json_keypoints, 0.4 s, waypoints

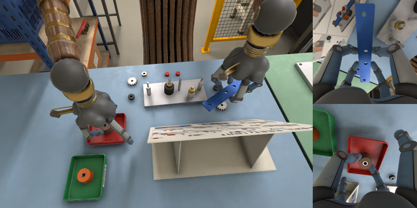R 683 -459 46, 0 0 -100, -71 70 0, 35, tips 0 -27 179, 116 0 177, 0 28 179, -116 0 177. L 679 29 110, 0 0 -100, -38 -92 0, 55, tips 0 38 179, 37 -1 178, 1 -37 179, -37 1 178. Base. Camera 991 -313 630, -52 9 -85, 22 97 -3
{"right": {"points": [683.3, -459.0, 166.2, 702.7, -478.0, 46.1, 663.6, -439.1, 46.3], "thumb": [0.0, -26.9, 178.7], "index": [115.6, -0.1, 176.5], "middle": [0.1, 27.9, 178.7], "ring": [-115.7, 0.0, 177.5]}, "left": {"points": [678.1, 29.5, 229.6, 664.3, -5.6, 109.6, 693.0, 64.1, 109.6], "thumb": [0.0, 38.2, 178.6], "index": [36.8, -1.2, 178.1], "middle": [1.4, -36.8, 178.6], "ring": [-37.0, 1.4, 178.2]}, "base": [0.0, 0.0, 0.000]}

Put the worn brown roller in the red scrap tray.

{"right": {"points": [682.7, -458.6, 163.4, 697.4, -472.7, 43.4, 668.6, -444.0, 43.4], "thumb": [0.0, -16.5, 174.0], "index": [115.7, -0.1, 176.5], "middle": [0.1, 12.7, 171.3], "ring": [-115.6, 0.0, 177.5]}, "left": {"points": [678.0, 29.4, 230.3, 667.1, 1.3, 110.3, 690.0, 56.9, 110.3], "thumb": [1.0, 28.2, 174.6], "index": [24.1, 7.8, 173.1], "middle": [-7.1, -23.8, 173.5], "ring": [-25.8, -7.5, 173.9]}, "base": [0.0, 0.1, 0.000]}
